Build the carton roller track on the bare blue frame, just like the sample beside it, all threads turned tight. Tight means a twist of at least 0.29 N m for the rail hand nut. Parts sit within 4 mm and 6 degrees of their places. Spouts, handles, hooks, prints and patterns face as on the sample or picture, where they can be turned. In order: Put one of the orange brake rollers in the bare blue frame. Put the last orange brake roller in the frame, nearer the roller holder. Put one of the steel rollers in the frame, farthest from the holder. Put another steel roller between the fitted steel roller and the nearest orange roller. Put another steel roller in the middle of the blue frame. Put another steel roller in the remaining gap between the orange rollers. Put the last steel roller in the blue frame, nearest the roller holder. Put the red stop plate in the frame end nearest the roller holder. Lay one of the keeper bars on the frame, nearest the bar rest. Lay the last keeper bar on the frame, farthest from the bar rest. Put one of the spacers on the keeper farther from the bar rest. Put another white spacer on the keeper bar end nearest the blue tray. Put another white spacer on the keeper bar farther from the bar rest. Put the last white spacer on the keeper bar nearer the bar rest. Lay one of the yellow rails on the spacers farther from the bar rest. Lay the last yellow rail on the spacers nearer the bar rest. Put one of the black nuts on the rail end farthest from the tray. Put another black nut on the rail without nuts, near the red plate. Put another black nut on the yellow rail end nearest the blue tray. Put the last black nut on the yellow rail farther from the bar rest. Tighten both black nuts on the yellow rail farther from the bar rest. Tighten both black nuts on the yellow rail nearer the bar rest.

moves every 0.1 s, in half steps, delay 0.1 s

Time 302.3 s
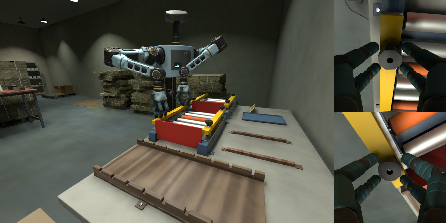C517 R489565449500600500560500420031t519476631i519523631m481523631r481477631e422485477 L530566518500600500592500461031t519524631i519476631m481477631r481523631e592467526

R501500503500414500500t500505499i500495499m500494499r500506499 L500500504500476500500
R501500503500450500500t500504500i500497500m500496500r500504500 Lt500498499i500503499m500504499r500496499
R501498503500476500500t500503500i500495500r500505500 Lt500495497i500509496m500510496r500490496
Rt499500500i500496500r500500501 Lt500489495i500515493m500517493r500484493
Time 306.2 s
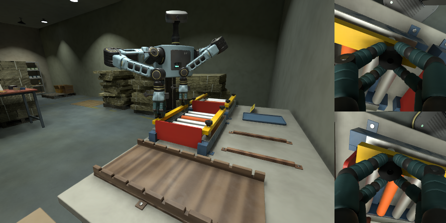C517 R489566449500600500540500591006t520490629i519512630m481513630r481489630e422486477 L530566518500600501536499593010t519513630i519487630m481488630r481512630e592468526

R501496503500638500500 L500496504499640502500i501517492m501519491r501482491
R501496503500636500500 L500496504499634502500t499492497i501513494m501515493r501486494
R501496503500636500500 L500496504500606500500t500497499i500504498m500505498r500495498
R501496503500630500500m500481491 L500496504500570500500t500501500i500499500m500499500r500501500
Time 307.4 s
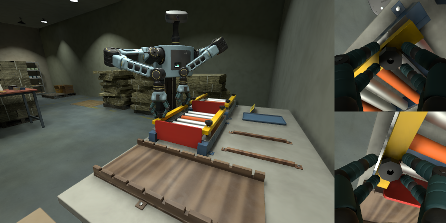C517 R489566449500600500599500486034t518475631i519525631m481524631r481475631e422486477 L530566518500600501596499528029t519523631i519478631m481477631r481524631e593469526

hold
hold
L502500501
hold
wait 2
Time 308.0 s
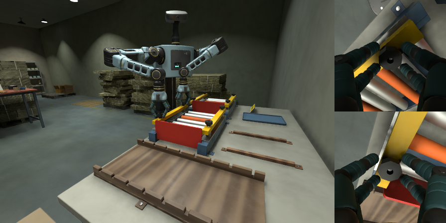C517 R489566449500600500599500486031t519477631i519524631m481523631r481476631e422486477 L530566518500600501596499528030t519523631i519477631m481477631r481523631e593469526

R501498503500454500500 L501498503500454500500e496494500
R501498503500408500500 L501498503500408500500
R501498503500374500500 L501498503500372500500
R501500503498362499500 L501500506500360500500
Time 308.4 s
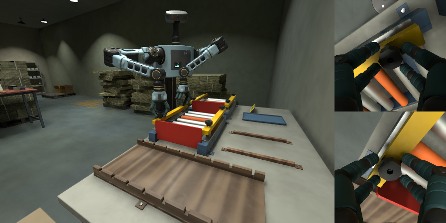C517 R489566449500600501599500517031t519477631i519524631m481523631r481476631e422486477 L530566517500600501583499555030t519523631i519477631m481477631r481523631e592468526

R501498503498358499500 L501500506500356500500
R501498503498356499500 L502500504500356500500
R500498504500356500500 L501498503500356500500e496498500
R500498504500358500500 L501498503500356500500
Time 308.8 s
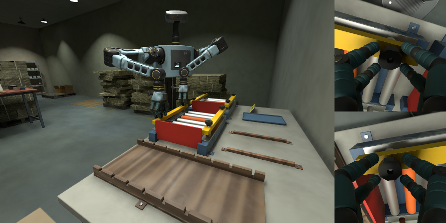C517 R489566449500600500556500583031t519477631i519524631m481523631r481476631e422486477 L530566518500600501516499599030t519523631i519477631m481477631r481523631e593468526

R501498503500358500500 L501498503500356500500
R501498503498358499500 L501500503500356500500
R501498503498358499500 L501500503500356500500
R501498503498356499500 L501500503500356500500e500498500
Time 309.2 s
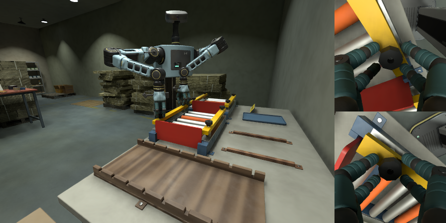C517 R489566449500600500467500595031t519477631i519524631m481523631r481476631e422486477 L530566517500600501430499572030t519523631i519477631m481477631r481523631e593468526

R501498503500356500500 L500498504500356500500
R501498503500356500500 L500498504500356500500
R501498503500358500500 L500500504500356500500
R501498503498358499500 L501500503500356500500e500496500
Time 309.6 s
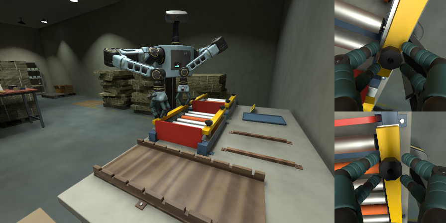C517 R489566449500600501408500540031t519477631i519524631m481523631r481476631e422486477 L530566518500600500400500497030t519523631i519477631m481477631r481523631e593468527

R501500503498358499500 L501500503500356500500
R500500504498356499500 L501498503500356500500
R500498504500356500500 L501500503500356500500
R499498502500358500500 L501500503500356500500
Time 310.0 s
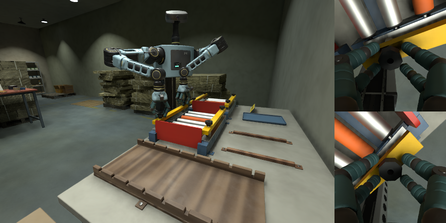C517 R489566449500600500405500469031t519477631i519524631m481523631r481476631e422486477 L530566518500600500427500431030t519523631i519477631m481477631r481523631e592468527

R501498503501358498500 L501500503500356500500e494498499
R501498503501358498500 L501498503502356501500
R501498503500356500500 L501498503502356501500
R501498503498356499500 L501500503502362501500
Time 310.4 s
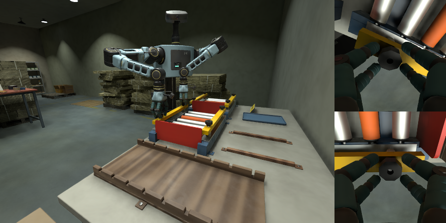C517 R489566449500600501467501406031t519477631i519524631m481523631r481476631e422486477 L530566518500600500512500401030t519523631i519477631m481477631r481523631e592467527

R501498503498356499500 L501500503501392498500
R501498503500364500500t500506500i500496500m500495500r500505500 L501500503501428498500t500495500i500504500m500506500r500495500
R501498503500394500500 L500498504500462500500
R501500503500430500500t500506499i500496500m500495500 Lt500495500i500504500m500506499r500495500
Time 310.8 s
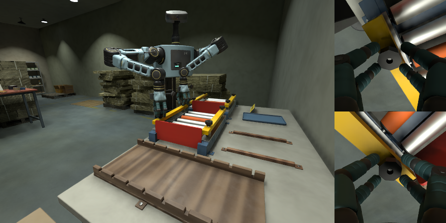C517 R489566449500600500542500409024t519481631i519521631m481520631r481479631e422486477 L530566518500600500559500419024t519520631i519480631m481480631r481520631e592468526

R501500503500464500500t500506499i500496500m500495500r500505500 Lt500495500i500504500m500506499r500495500
R500498504500484500500t500506500i500496500m500495500 Lt500495500i500504500m500506500r500495500
Ri500496500m500495500r500505500 Lt500495500i500504500m500501500r500495500
R501498503t500505500i500496500m500500499r500499500 Lt500501500i500505500m500499500r500501500
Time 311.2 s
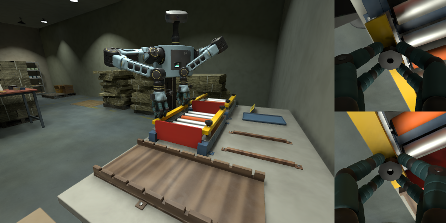C517 R489566449500600500556500417016t519486632i519518631m481517632r481483631e422486477 L530566518500600500560500420016t519515631i519483631m481483632r481517632e593468526

Rt500507499i500501500m500500499r500499500 Lt500494497i500509497m500511496r500490496
Ri500501500 L501500503t500483492i500525488m500528487r500473487
R499498502500518500500t500507499 L501500503500508500500t499477488i500532481m500535480r500466480
R500498500500548500500t499507499 L502500501500518500500t499480490r500468481
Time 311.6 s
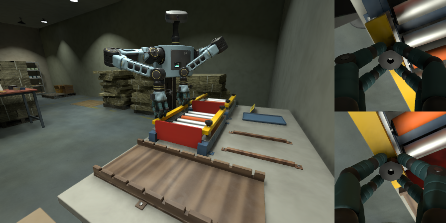C517 R489566450500600501555501416013t519489632i519518631m481518631r481482631e422486477 L530566518500600500560500420006t520510629i519488630m481489630r481512630e593468526

R500498500500578500500t499504499i500499500r500501500 L503498502500540500500t499480489i500531480m500532479r500468479
R500500500499594502500t499513493i500481492m500481492r500519492 L502498504498566499500t499482491i500528483m500530482r500470482
R500500500499602502500t500524485i500465481m500465481r500535481 L502498504498586499500t499480489i500532479m500533478r500467478
R500498500499602502500t500531478i500457469m500457469r500541469 L502498504498596499500t498477486i500536474m500536473r500464474
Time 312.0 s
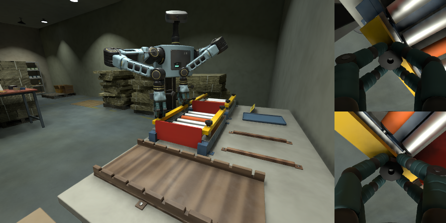C517 R489566450500600501511501401005t520492631i519513630m481513630r481489629e422486477 L530566518500600500532500405004t520509629i519489630m481490630r481511630e593468526

R500496500500596500500i500460471m500460471r500538471 L503498502500594500500t498475484i500539470m500539469r500461470e497494501
R501496503500586500500t497526482m500463472 L503498502500586500500
R501494503500576500500t496522485i500465475m500467476r500534475 L503496502498576499500
R502494504499570502500t496518490i500472483m500474484r500528483 L503496502498570499500
